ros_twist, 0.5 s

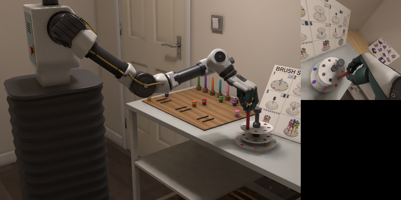R 625 -433 169, 6 -10 -99, 55 -83 11, 5, tips 14 37 124, 24 57 125, 6 55 125, -10 42 57, -22 42 51. Base. Camera -328 -1548 691, 41 85 -32, 90 -44 -3

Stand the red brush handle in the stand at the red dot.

twist: {linear: {x: -0.001, y: 0.000, z: -0.007}, angular: {x: 0.00, y: 0.00, z: 0.00}}
gripper: {position: 0.000}
thumb: {thumb_x: 0.000, thumb_y: 0.000, thumb_z: 0.000}
index: {index_x: 0.000, index_y: 0.000, index_z: 0.000}
middle: {middle_x: 0.000, middle_y: 0.000, middle_z: 0.000}
ring: {ring_x: 0.000, ring_y: 0.000, ring_z: 0.000}
little: {little_x: 0.000, little_y: 0.000, little_z: 0.000}
cmd_vel: {linear: {x: 0.000, y: 0.000}, angular: {z: 0.000}}
